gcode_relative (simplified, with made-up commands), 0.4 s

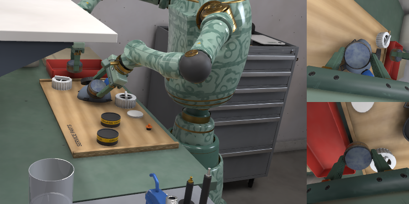R 529 -102 86, 2 -12 -99, -13 98 -13, 64. L 454 145 82, 53 -43 -73, 14 -81 57, 64. Base. Camera 630 1540 570, -25 -90 -35, -97 23 11

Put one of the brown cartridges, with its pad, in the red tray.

T1 G91 G1 X41.8 Y-85.1 Z4.5 A5.8 B0.8 C-9.9 S51.5
T2 G91 G1 X0.0 Y0.0 Z0.0 A0.0 B0.0 C0.0 S50.6
